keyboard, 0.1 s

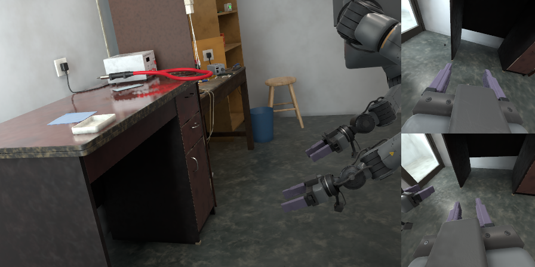R 324 544 1295, -91 40 -10, -11 0 99, 36. L 183 594 1080, -91 35 23, 25 0 97, 75. Base. Camera 868, -4 30 95, 99 15 0

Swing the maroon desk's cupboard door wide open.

R> f10 L> f10
